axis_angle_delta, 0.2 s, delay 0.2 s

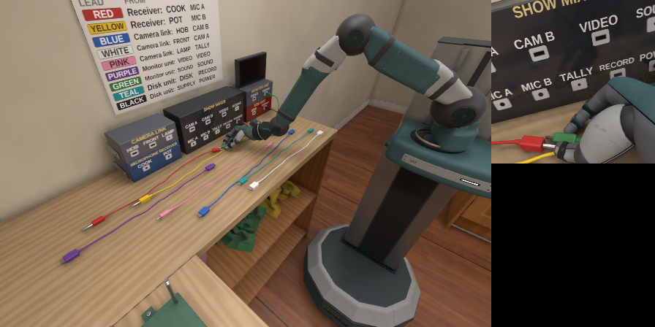R 344 -629 13, 73 -35 -59, -44 -90 0, 3, tips 16 33 123, 16 60 125, 6 44 71. Base. Camera 880 -37 540, -59 -53 -62, -67 75 0

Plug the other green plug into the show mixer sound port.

position: -0.1 0.0 0.4; rotation: 0.18 -0.11 0.98 0.2; gripper: 0.0; thumb: 0.1 0.9 -0.2; index: 0.2 -1.0 -0.3; middle: 0.0 0.0 -0.3
base: 0.0 0.0 0.0
